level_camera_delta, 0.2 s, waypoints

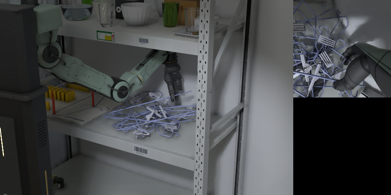R 127 783 2131, 14 88 -46, 15 44 89, 70, tips 18 9 149, 31 103 150, 7 94 148, -13 51 68. Base. Camera 901, 0 35 94, 100 1 0

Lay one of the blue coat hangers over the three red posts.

R491502490517511501485t504517499i499487500m500500500r500499500 B499500500
